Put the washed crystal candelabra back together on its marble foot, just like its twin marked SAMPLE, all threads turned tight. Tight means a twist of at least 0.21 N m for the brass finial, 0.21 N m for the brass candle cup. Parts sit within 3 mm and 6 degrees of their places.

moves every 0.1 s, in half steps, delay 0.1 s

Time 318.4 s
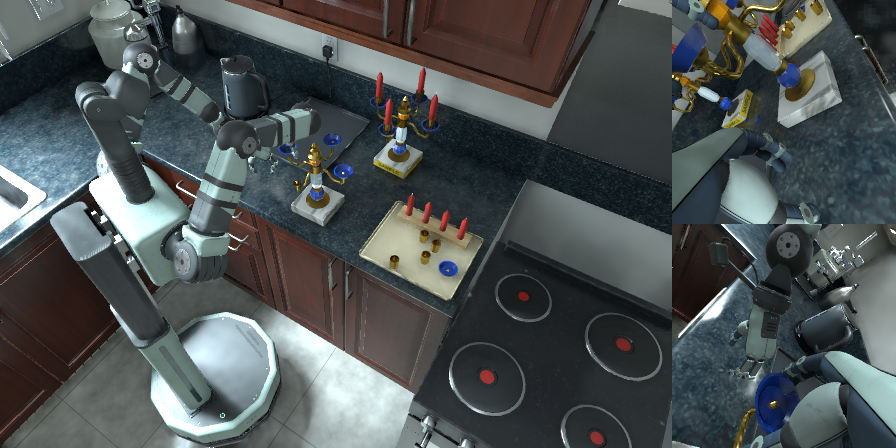C551 R460747523504600497440505580074t513496605i520583606m505582605r492533555e442677453 L436779531500600500400500499045t513489604i520432605m505432605r492466556e367676534

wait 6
R499498497
R499486497
R499472497
R502452494501502498500
R507434490501506498500
R526418479500514500500
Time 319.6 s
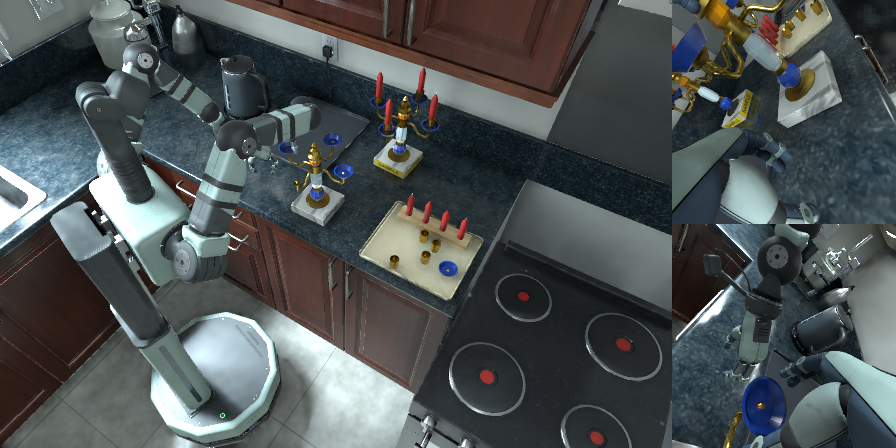C551 R461740523505600497441505581074t513496605i520583606m505582605r492533555e443675451 L436779532500600500400500499045t513489604i520432605m505432605r492466556e367676534

R545412465500524500500
R557410458502528501500
R558410457502528501500
R559418455500528500500
R562424455500528500500
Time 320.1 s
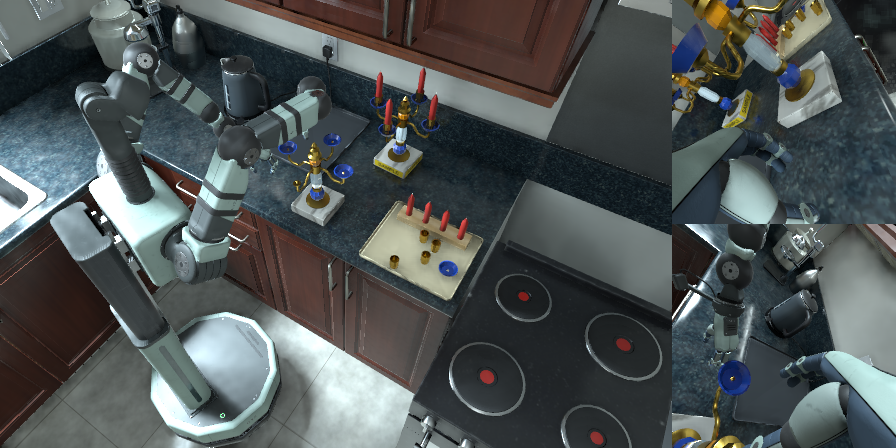C551 R474717514504600497460504592074t513496605i520583606m505582605r492533555e447669439 L436779531500600501400500499045t513489604i520432605m505432605r492466556e367676534

R565434452500528500500
R569446450501528498500
R577458446501530498500
R579470442502528501500
R584482438502528501500
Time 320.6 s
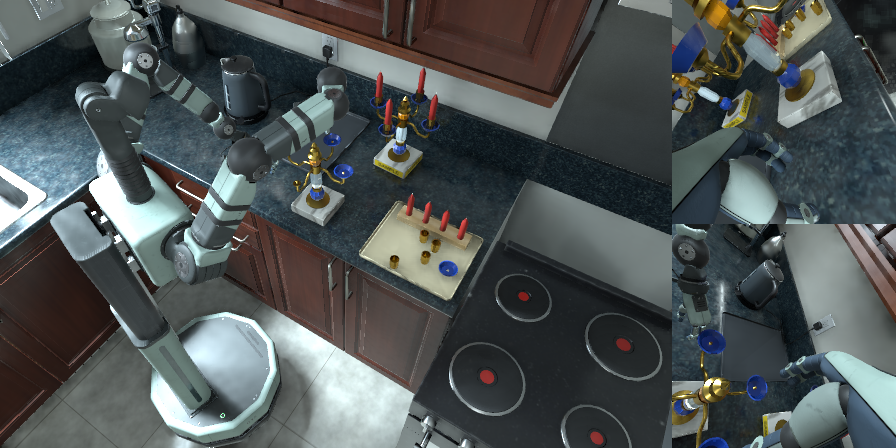C551 R493702502503600497486504599074t513496605i520583606m505582605r492533555e453668428 L436779531500600501400500499045t513489604i520432605m505432605r492466556e367676534

R587494438500528500500
R590498437501528498500
R591500436501528498500
R589500435500528500500
R592500434500530500500
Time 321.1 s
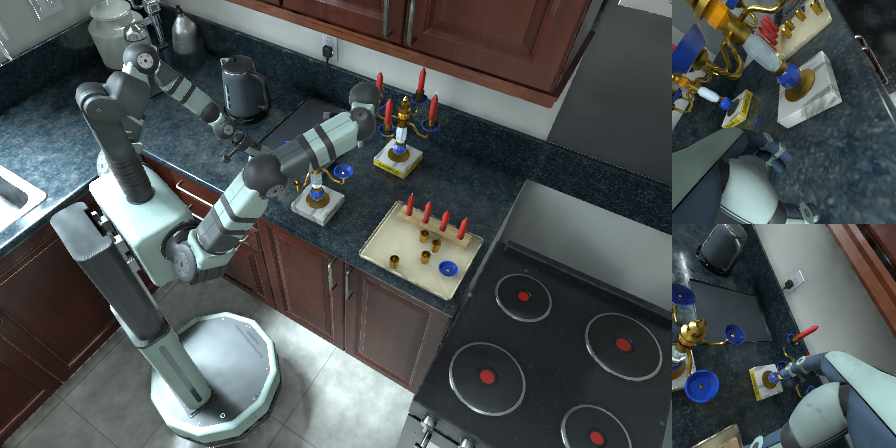C551 R517701485502600497512502599074t513496605i520583606m505582605r492533555e462672421 L436779531500600501400500499045t513489604i520432605m505432605r492466556e367676534

R591498436501528498500
R590500437501528498500
R584506438500528500500
R580514441500530500500
R573526448501530498500
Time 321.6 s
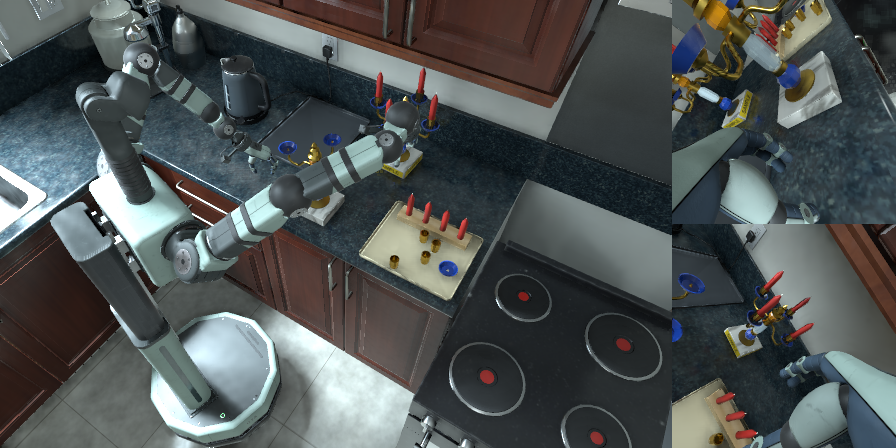C551 R542702469501600498537502593074t513496605i520583606m505582605r492533555e474683417 L437779531500600501400500499045t513489604i520432605m505432605r492466556e367676534

R565538452499528497500
R557552458499528497500
R548566465500528500500e516524491
R539582471500528500500e508512491
R533592476501528498500
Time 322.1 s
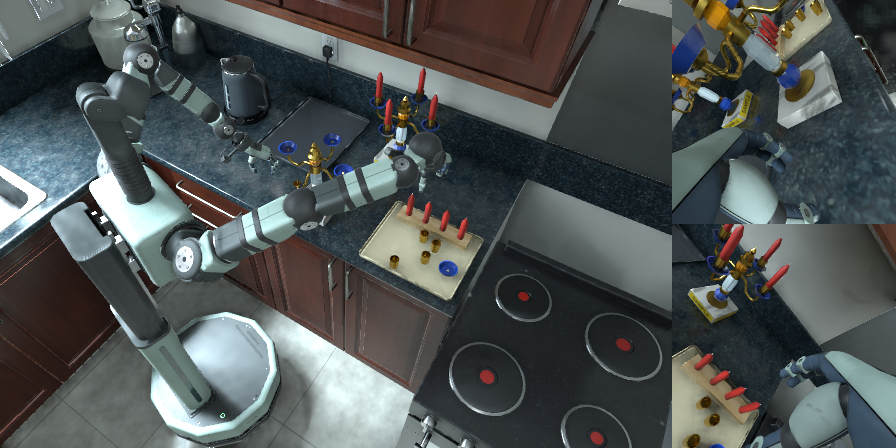C551 R559715458500600498560502580074t513496605i520583606m505582605r492533555e481692415 L437779531500600501400500499045t513489604i520432605m505432605r492466556e367676534

R526600479501528498500
R524602478501528498500
R524602478501528498500
R526604479501528498500
R526606479500530500500
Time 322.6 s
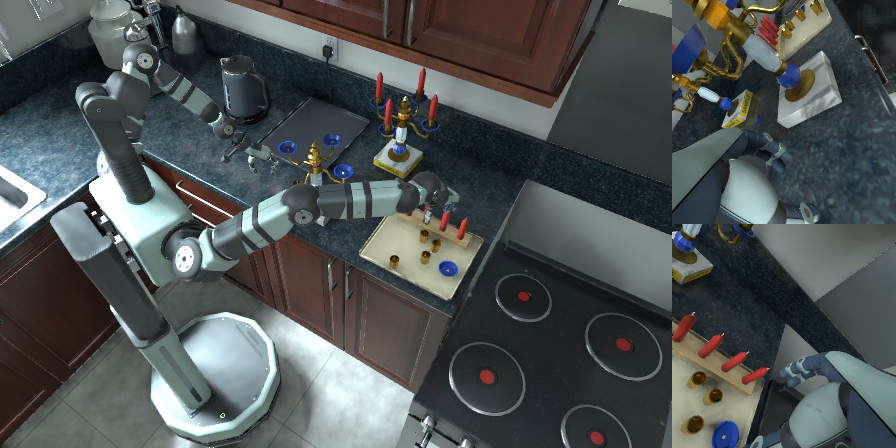C551 R568746451500600499580500560074t513496605i520583606m505582605r492533555e480693419 L436779531500600501400500499045t513489604i520432605m505432605r492466556e367676534

R526604479500528500500
R526604479501528498500
R526604479501528498500
R523598479500528500500
R522586481500524500500
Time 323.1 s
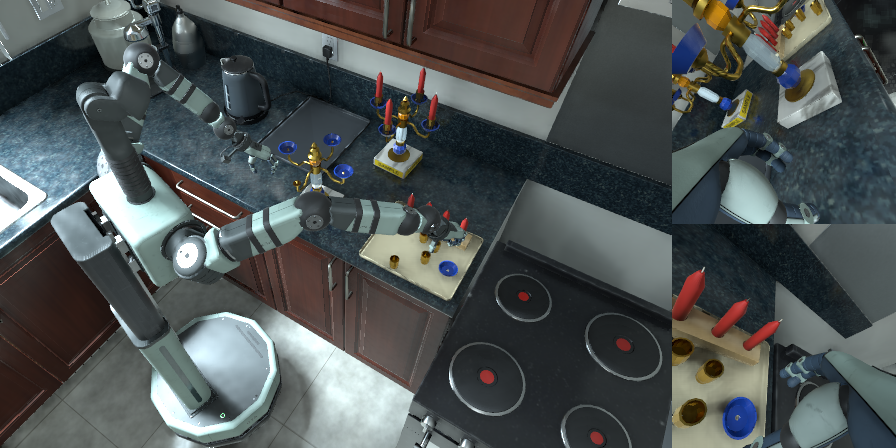C551 R575771446499600500592501540074t513496605i520583606m505582605r492533555e485703422 L437779531500600501400500499045t513489604i520432605m505432605r492466556e367676534

R516562487501518498500
R508538491501510498500
R499514497499504497500
hold
hold
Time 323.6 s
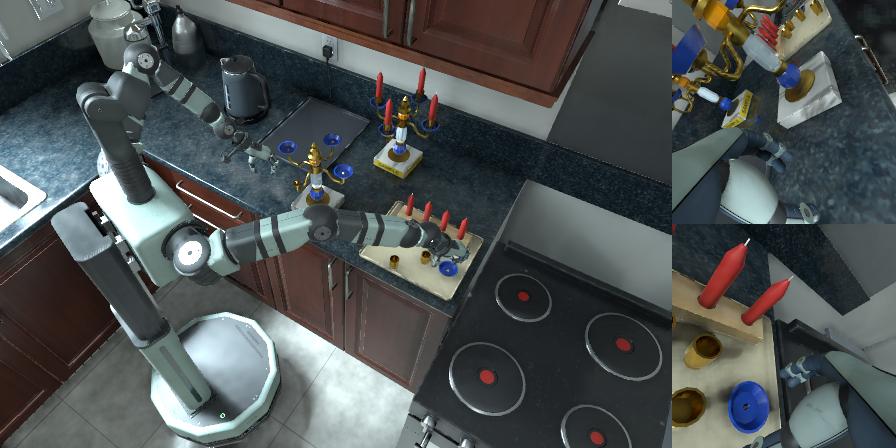C551 R579784444500600500596500529074t513496605i520583606m505582605r492533555e488714423 L437779531500600501400500499045t513489604i520432605m505432605r492466556e367676534

hold
hold
hold
hold
R493496503
hold
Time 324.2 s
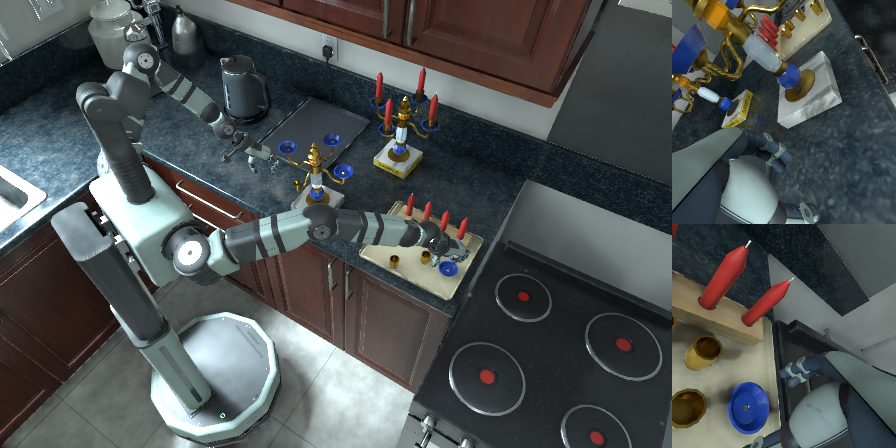C551 R579784444500600500596500529074t513496605i520583606m505582605r492533555e488714423 L437779531500600501400500499045t513489604i520432605m505432605r492466556e367676534

R494496501
hold
hold
R499504502500506500500t500502500i500497500m500497500
R502512501500514500500t500501500i500499500m500498500
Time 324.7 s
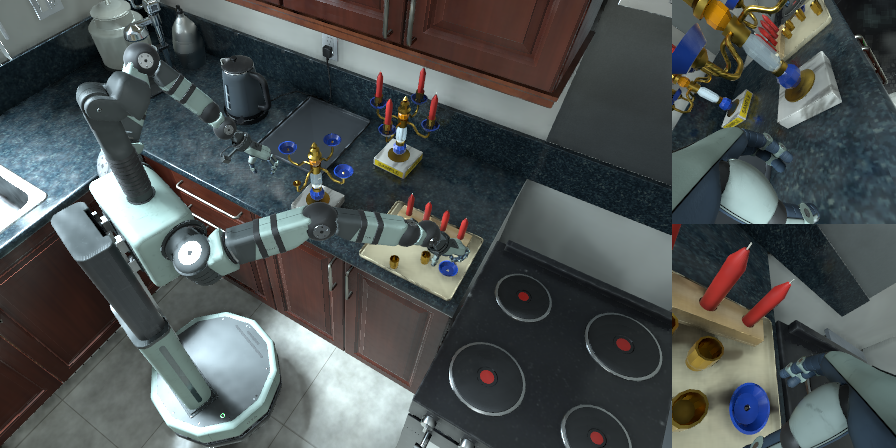C551 R579784444500600500596500528074t513496605i520583606m505582605r492533555e488713424 L437779531500600501400500499045t513489604i520432605m505432605r492466556e367676534

R505524503500520500500t500505500i500498500m500496500r500501498
R508530506500522500500t500501500m500499501r500500501
R507534504500518500500t500501500m500498500r500500501
R502532501501510498500t500504500i500498500m500497500r500500499
R498528499501504498500t500498500i500501500m501500500r500501500
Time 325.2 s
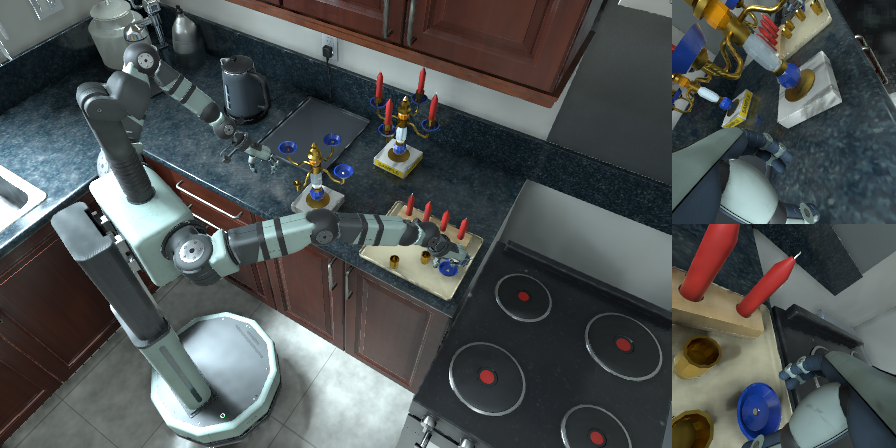C551 R581791445499600500599501513067t513500605i520580606m505578605r492534555e488722426 L437779531500600501400500499045t513489604i520432605m505432605r492466556e367676534

R496524499t500503500i500499500m500499500
R493518500t500498500m500502500r500500501
R494510501i500499500
R494502501
hold
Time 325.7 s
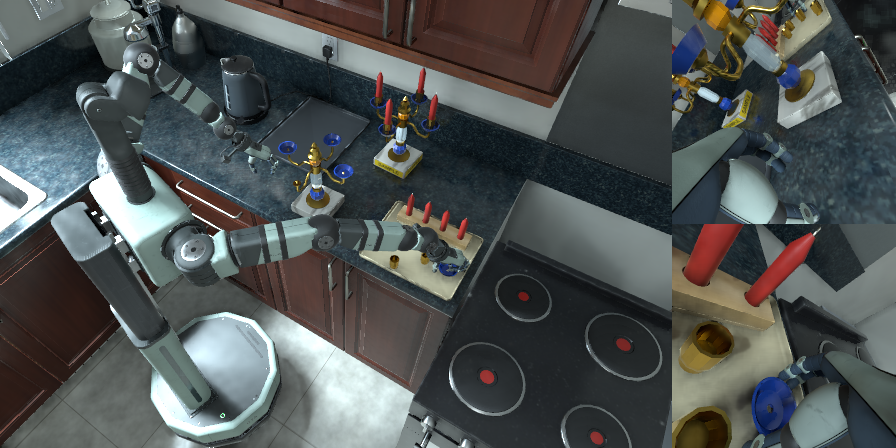C551 R581797446500600500599500512067t513500605i520579606m505579605r492534555e489727426 L437779531500600501400500499045t513489604i520432605m505432605r492466556e367676534

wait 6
Rt500501500i500498500m500497500
Rt500503500i500496500m500495500
Rm500495500
Ri500496500m500495500
Rt500502500i500496500m500495500
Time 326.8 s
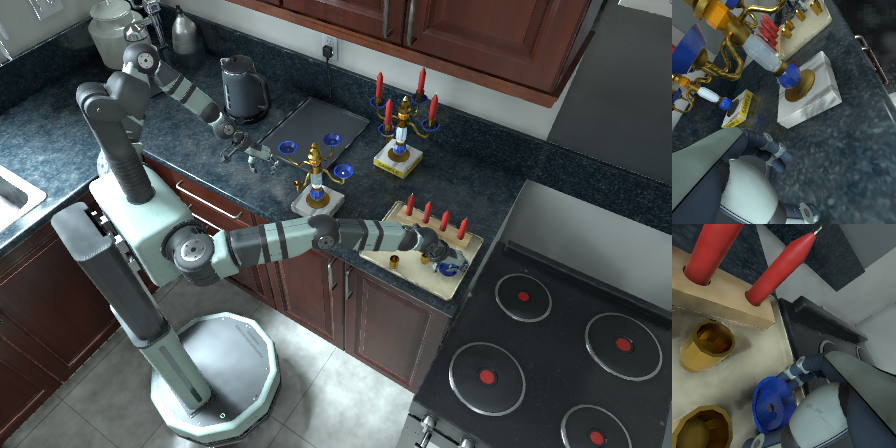C551 R581797445500600500599500512060t513502605i519575606m505574605r492534555e489727426 L437779531500600501400500499045t513489604i520432605m505432605r492466556e367676534

Rm500495500
Rt500502500i500496500m500495500
Rt500502500i500496500m500495500
Ri500496500m500495500
Rt500502500i500496500m500495500
Rt500498500i500495500m500501500
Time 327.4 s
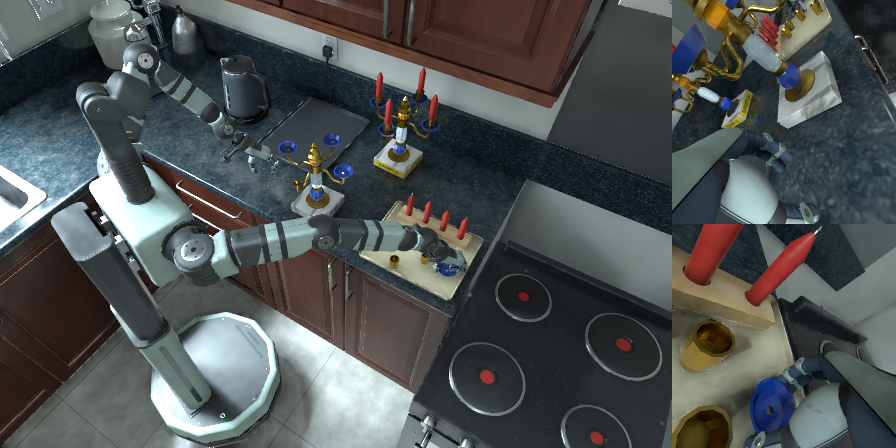C551 R581797445500600500599500512051t513504605i519568606m505566606r492534555e489727426 L437779531500600501400500499045t513489604i520432605m505432605r492466556e367676534

Ri500495500m500501500
Ri501500500m500499500
Rt500506500i500500499m500496499r500500499
Ri500499499m500496499r500500497
hold
Ri500497500m500496499r500500498
